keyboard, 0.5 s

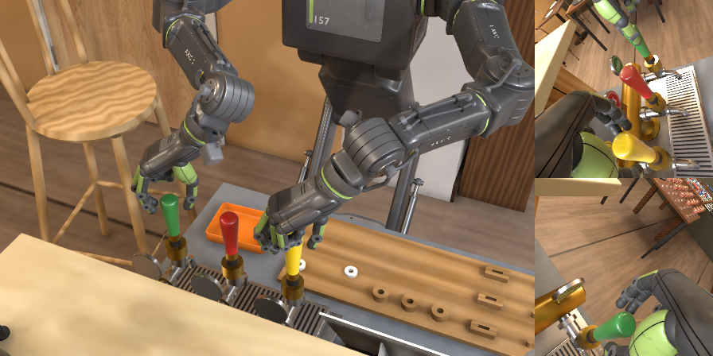R -174 734 799, 0 100 0, -100 0 0, 42, tips 15 19 124, 23 75 125, 6 75 125, -10 40 66, -21 39 60. L 25 737 711, 0 100 1, 100 0 1, 42, tips 15 -19 124, 23 -75 125, 6 -75 125, -10 -40 66, -21 -39 60. Base. Camera 985, -1 65 76, 100 2 0

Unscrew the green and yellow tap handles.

R> f1 x33 thumb 2 21 -5 index -1 -11 -3 middle 0 -11 -3 ring 0 0 -3 little 0 0 -2 L> f1 x34 thumb 2 -21 -5 index -1 12 -2 middle 0 12 -2 ring 0 0 -3 little 0 0 -2
